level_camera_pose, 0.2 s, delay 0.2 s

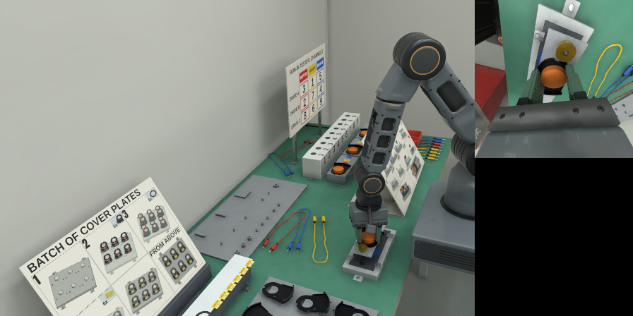R 294 783 1016, 0 100 1, -100 0 2, 40. Base. Camera 878, -5 44 90, 99 11 0
R574696504500600501400500502040 B500500500

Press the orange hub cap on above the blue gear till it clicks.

R574698504500600501400500502030
